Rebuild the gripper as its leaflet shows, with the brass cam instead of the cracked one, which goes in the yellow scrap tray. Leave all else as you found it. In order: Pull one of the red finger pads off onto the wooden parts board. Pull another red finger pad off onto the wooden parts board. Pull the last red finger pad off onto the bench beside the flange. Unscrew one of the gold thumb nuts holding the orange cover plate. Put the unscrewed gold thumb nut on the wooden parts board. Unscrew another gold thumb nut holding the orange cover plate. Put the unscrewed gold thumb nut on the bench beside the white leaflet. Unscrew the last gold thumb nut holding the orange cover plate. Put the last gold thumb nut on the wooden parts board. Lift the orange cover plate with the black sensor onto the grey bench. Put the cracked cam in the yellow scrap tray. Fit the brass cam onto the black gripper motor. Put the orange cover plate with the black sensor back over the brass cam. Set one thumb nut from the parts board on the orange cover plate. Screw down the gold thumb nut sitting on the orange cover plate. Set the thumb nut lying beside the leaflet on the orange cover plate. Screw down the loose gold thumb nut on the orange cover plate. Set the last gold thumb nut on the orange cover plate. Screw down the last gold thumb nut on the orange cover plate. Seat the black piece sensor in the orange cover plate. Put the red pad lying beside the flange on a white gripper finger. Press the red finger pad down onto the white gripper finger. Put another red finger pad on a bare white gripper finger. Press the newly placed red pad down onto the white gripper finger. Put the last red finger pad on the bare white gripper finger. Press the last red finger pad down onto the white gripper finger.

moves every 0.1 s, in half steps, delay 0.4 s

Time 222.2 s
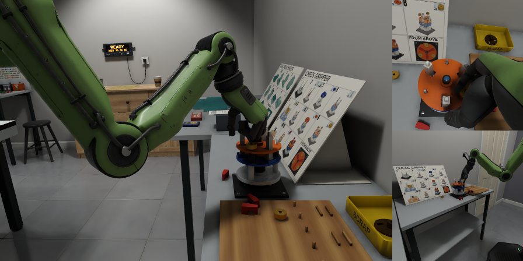C516 R527554412485590540585533458023t515517624i518568624m507544574r490540566e464540361

R474500502500494500500i500496500
R477500510500488500500i501494500
R483500517500484500500i501494500
R490500523500484500500i501494500
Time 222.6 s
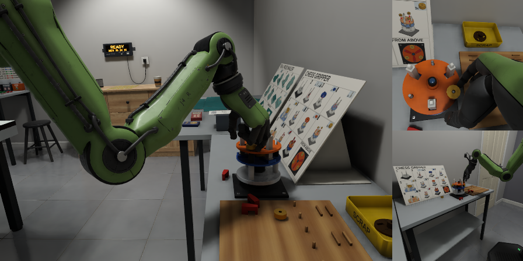C516 R525554405488590541581533451031t515517624i514583625m507544574r490540566e462542356

R498500530500486500500i502493500
R512498533500488500500i503493500
R524500532
R532504523500500500500i502503501
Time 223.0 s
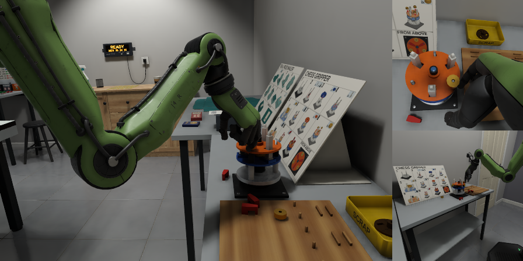C516 R521554407486590540584533457030t515517624i513581625m507544574r490540566e459543357

R529504508500506500500i501507501
R527504494500510500500i500510502
R519502481500514500500i499512502
R512504475500518500500i498514502
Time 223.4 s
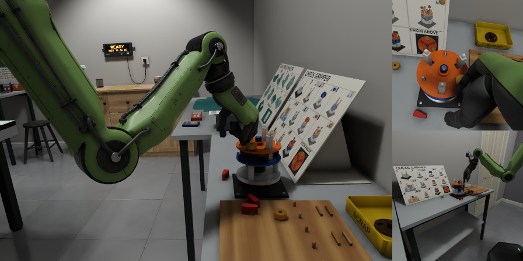C516 R521554411482590539587533463024t515517624i516568624m507544574r490540566e461542361

R502504470500516500500i498514501
R488506467498512502500i496511500
R480500474
R475500490500500500500i497501499
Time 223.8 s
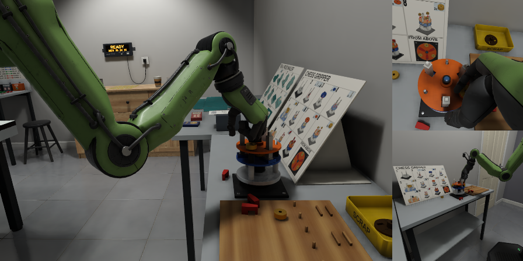C516 R527554411486590541584533457024t515517624i518570625m507544574r490540566e464540360

R474500502500494500500i499497499
R475502510500488500500i501494500
R483500517500484500500i502494500
R490500523500484500500i502494500
